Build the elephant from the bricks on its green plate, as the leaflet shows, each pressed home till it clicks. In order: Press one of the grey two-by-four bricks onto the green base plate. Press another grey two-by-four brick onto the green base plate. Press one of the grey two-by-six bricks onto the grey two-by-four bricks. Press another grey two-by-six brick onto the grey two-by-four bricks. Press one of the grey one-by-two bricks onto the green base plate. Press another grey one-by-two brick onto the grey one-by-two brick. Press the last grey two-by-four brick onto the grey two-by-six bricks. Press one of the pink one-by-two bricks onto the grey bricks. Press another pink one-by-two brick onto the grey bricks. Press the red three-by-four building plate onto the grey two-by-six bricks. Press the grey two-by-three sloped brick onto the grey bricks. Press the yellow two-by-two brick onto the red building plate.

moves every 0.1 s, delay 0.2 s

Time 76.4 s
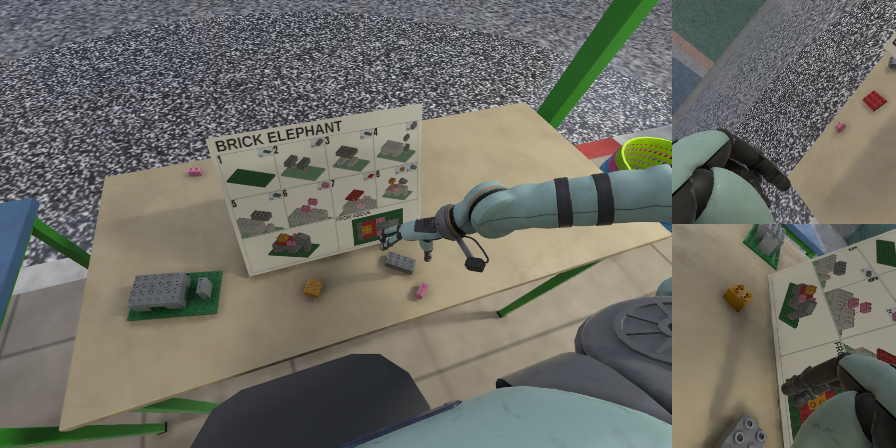C556 R542634327500600500405500533081t513492604i518586605m503587605e619549297 L400557302500600501513501401028t513489604i513433605m505463562e373516214

L492488485499507501500
hold
R501499500 L500498499499500500500
hold
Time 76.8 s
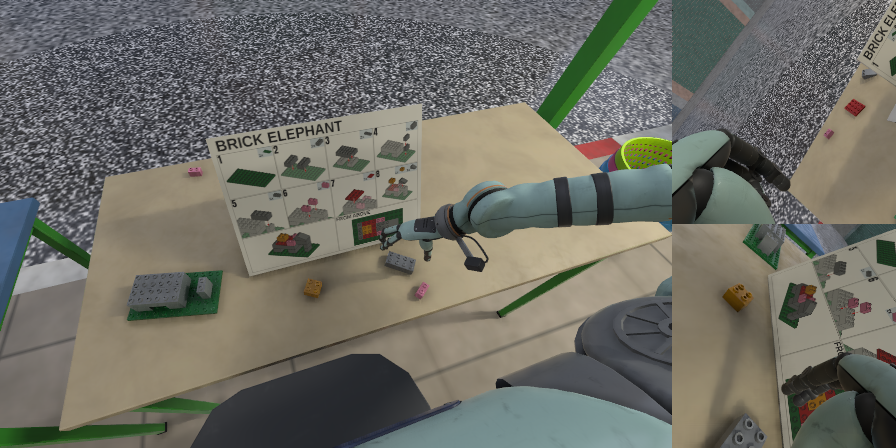C556 R542634327500600500405500533081t513492604i518586605m503587605e619549297 L395549293500600501498501400028t513489604i513433605m505463562e373526201

R501501499
R501514499500502499500
R502528500500504499500t500505500i500497500m500497500
R502527501t500507500i500492500m500491500
